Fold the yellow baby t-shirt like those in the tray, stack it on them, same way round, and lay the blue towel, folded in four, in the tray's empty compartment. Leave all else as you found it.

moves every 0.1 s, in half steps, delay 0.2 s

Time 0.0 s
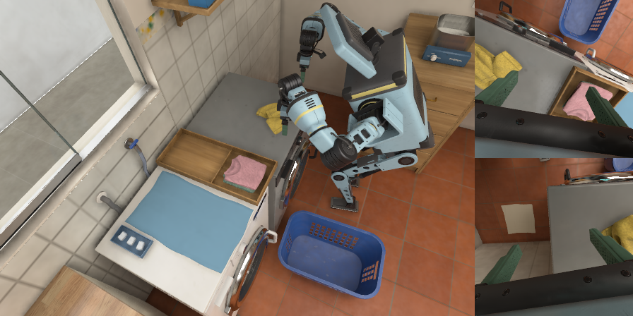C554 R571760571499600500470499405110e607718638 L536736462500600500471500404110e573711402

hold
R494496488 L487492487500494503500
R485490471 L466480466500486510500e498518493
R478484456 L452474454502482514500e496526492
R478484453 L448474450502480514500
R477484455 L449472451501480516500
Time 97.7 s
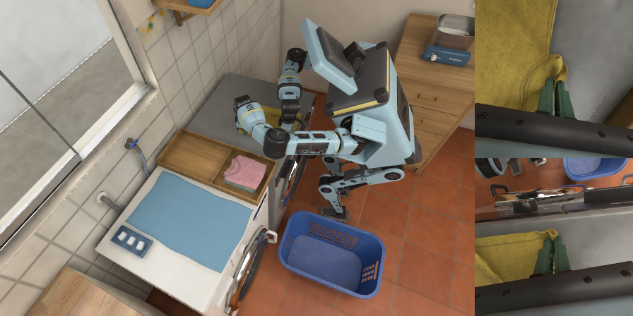C554 R540789488500600500465500406003e556731564 L488789498500600500465500406005e520725429

hold
L502508501
hold
R500506503501500498500
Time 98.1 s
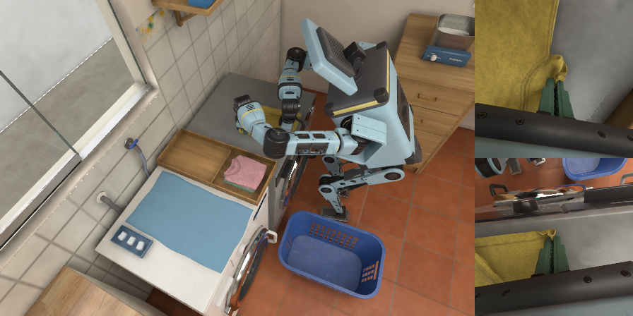C554 R540789489499600499465499406003e556731564 L488789498500600501465501406003e520725429

L500508500498500499500
hold
R499504502500500500500 L499504502
R499496504494500501500 L500488503496500502500e501484511
R499486504490500503500 L502470507493500502500
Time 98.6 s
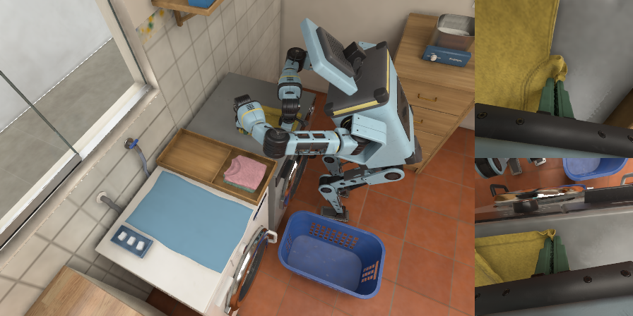C554 R540789489500600500465500406003e556731564 L488789498500600500465500406003e520725429

R501480506489500504500 L504460511492500504500
R504480505489500504500 L505460514490500503500
R504484505490500503500 L505462519490500503500
R503486510490500503500 L507466523492500504500
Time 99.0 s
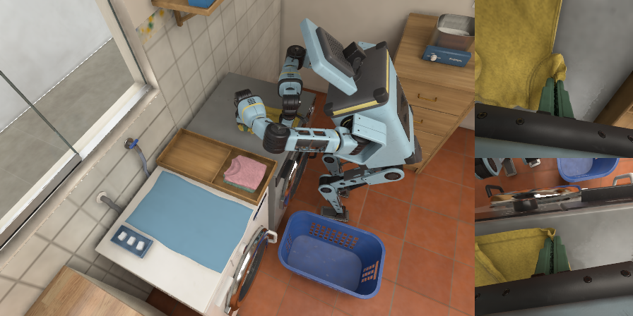C554 R541786490497600492465491407003e557731570 L489782500498600495465494407003e521720434

R503486510489500504500 L508470526492500504500
R504486511488500503500 L508472529492500501500
R506488512488500503500 L510476533492500501500
R506490512489500504500 L510478536492500504500e510480546
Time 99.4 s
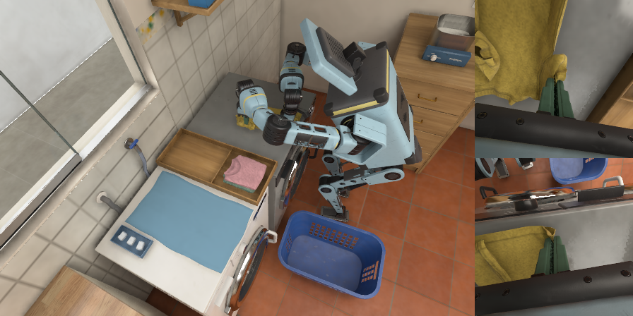C554 R541783492494599484465483408003e558731576 L491775506496599488465488407003e522716442

R505492514490500503500 L512482537492500504500
R505494514490500503500 L514486538492500504500
R505498514489500504500 L514494538492500504500
R506502515488500503500 L512502537492500504500
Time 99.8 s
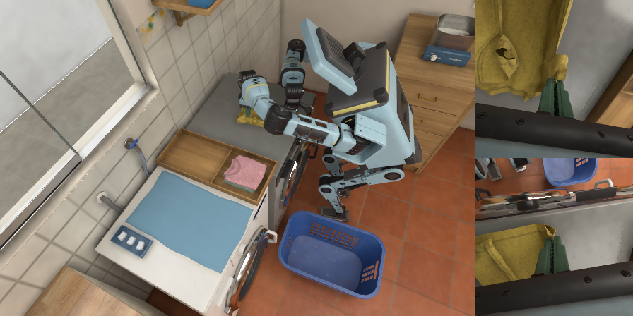C554 R542781494492597477466476409003e560732582 L493771513494598483465482408003e524714450

R506504515488500503500e513506535 L510508536493500502500
R505504514489500504500e513506535 L510512536493500502500
R504506511489500504500 L510514533492500504500
R506510509490500503500 L510518530492500504500
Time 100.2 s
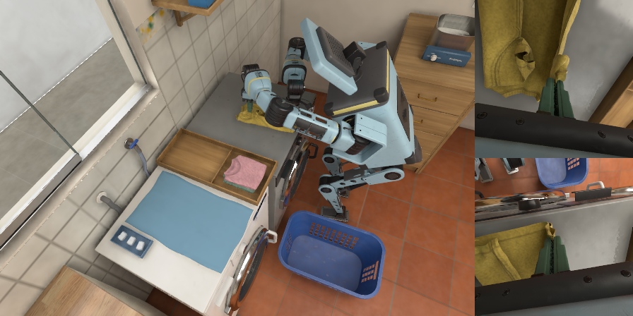C554 R543781498488594469467467412003e562734589 L496771521491597478466476409003e526714460

R504508511489500504500 L508518529492500504500
R503510510489500504500 L507524523490500503500
R502512507488500503500 L507526520492500504500
R504512505488500503500 L505528516493500502500
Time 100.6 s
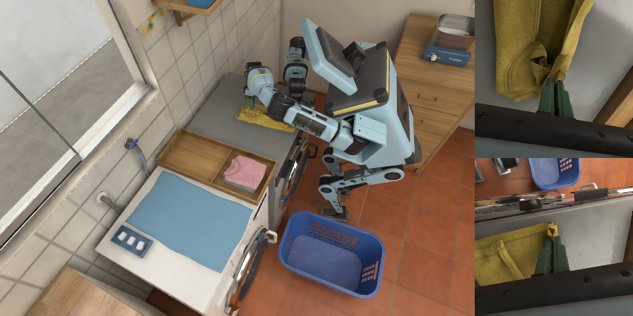C554 R545783500485591461468458415003e566738597 L498776528489595471467469411003e529718472

R502512504489500504500 L503528510493500502500
R502512501490500503500 L501528506492500504500
L500516503
R500502500497500500500
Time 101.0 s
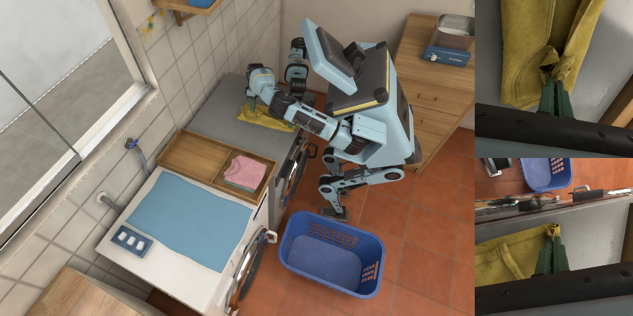C554 R545786501483587455469451418003e568742601 L499781531487593466467464413003e531721477

hold
hold
hold
hold
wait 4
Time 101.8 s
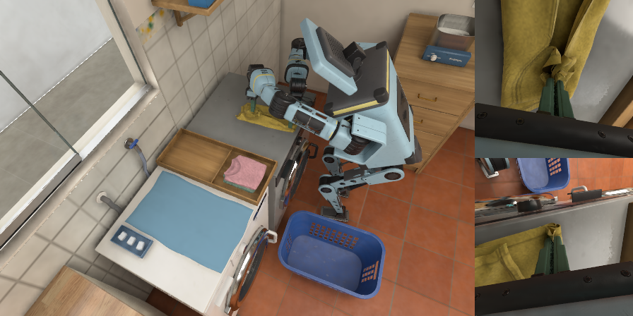C554 R545786501483586453469450419003e569743603 L499783531486593465468463413003e531722478

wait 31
R500504503512500497500 L500506497504500498500e496496492
R501506506522500494510 L500510497508500496510e493494482
R502504504522500491506 L500508497511500496506
R501502506519500492503 L501504498512500494508
R501502506518500493500 L504500501514500495500
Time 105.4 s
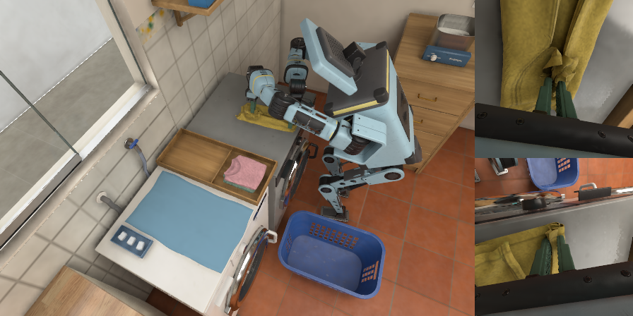C554 R545787502485591462468459415013e567741599 L499784530488594469467467412013e530722477

R504502505516500495507 L504500501515500494512
R504502505518500493500 L503500500515500494500
R502500507518500493500 L503502502514500495500
R501500508512500497500 L507502508511500496500
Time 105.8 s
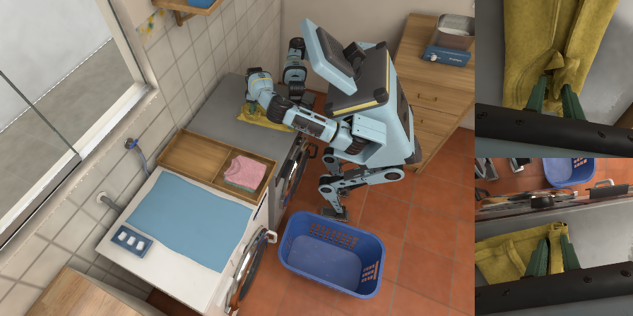C554 R546787503490596474466472410022e564737594 L499784530492597479466477409025e528721471

R504500511508500499500 L509500514508500496500
R504500511506500499500 L510500520507500498500
R504500511504500498503 L510502520506500499500
R504500511505500496500 L509502517506500499500
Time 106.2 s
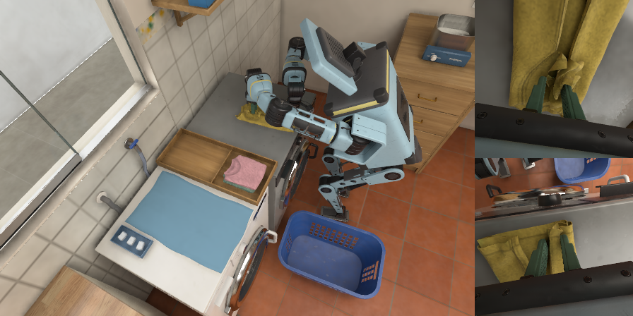C554 R547787505493598482465481408022e562734590 L501784533495599486465485407025e526722467

R506500512507500498500 L509500517507500498503
R504500511506500499500 L509500517507500498500
R504500511504500498500 L508500519505500496500
R506500512504500498500 L510502520505500496500
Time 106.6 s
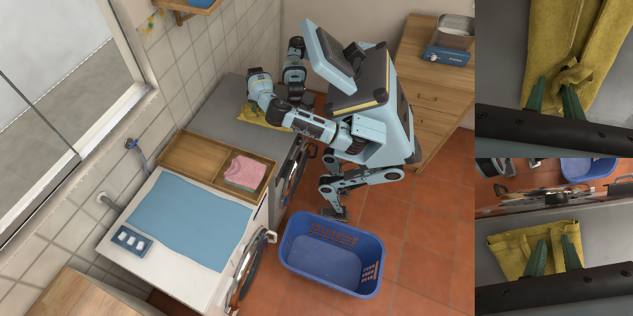C554 R548787507495599487465486407025e563733591 L503785537496600491465490407028e526723468

R505496514507500498506 L509498517507500498504
R502482514507500498500 L502480507506500499500
R501466516508500496505 L496462495506500499503e499478489
R499460517508500496500 L493454490504500498500e502470481
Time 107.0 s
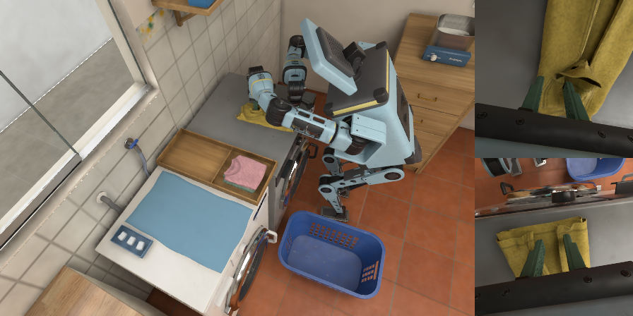C554 R549787510496599491465490407031e563732591 L505784540498600495465495406032e527724470

R499458517510500497504 L493454490504500498505
R498458519510500497500 L494456491504500498500
R498462516508500496500 L494456491504500498500
R500476510 L496474495
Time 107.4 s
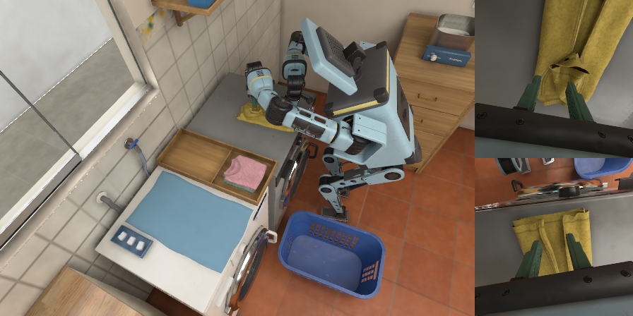C554 R549778514499600497465497407040e564726591 L503774538499600499465498406040e527719466

L498492499
hold
hold
hold
L495510494500500500495
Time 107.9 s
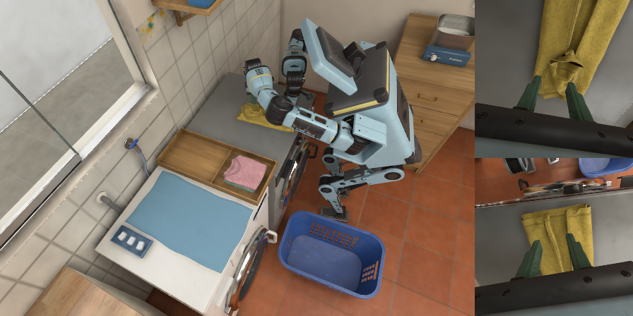C554 R549773516500600499464499407040e564723591 L503770538500600500465500406040e527717465

L490522487500500500490
L486528482
L488528483500500500495
L488526483
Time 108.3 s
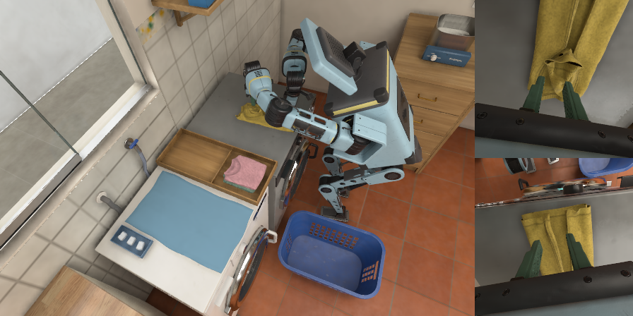C554 R549773516500600499464499407040e564723591 L501773536500600500465500406030e526718463

L488524486
L496524492
L504522495
L507520498
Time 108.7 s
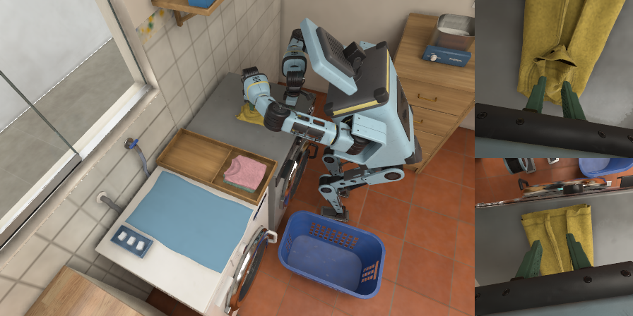C554 R549773515500600499464499407040e564723591 L499779532500600500465500406025e524721460

L506518499e501498496
Re501492498 L506520499e500502497
L507518498e497508498
L508514496e498504493
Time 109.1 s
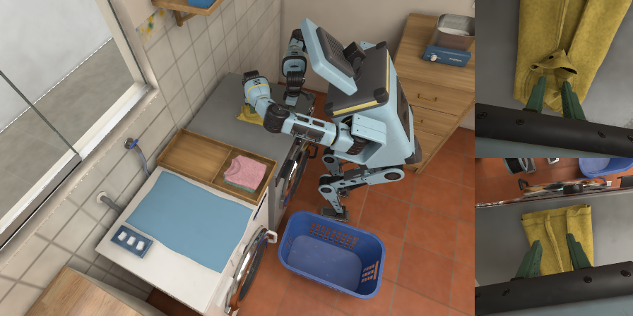C554 R549773516500600499465499407040e564722591 L500783532500600500465500406025e523722459

L510510497
L512506497
L512506494
L511506496
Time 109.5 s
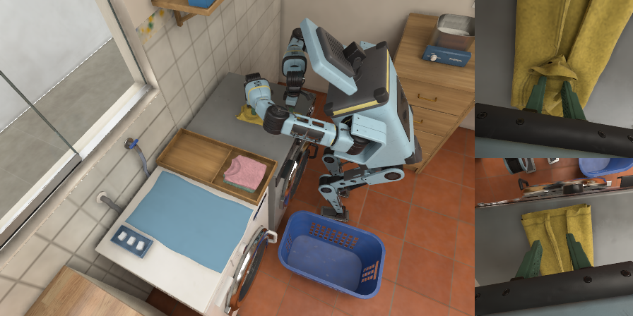C554 R549773516500600499465499407040e565722591 L502786531500600500465500406025e523723458

L511508496
L511506496
L511504496
L512502497
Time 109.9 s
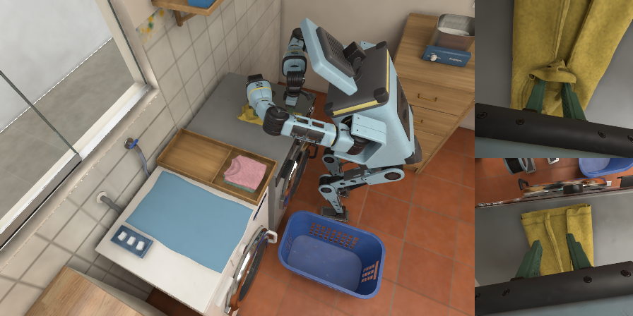C554 R549773516500600499465499407040e565722591 L505787530500600500465500406025e522723456

L512504497
L507502498
L501498498500502500504
L495480496502508501500
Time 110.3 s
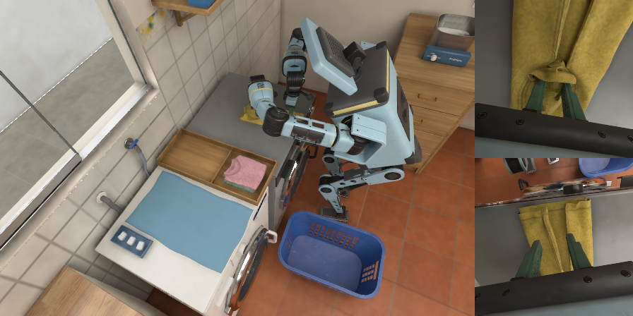C554 R549773516500600499465499407040e565722591 L507787530500600500465500406025e522723455

L489460494502514504506
L486450492502518504500
L486448492502518504500
L485448493502518504500e506474489
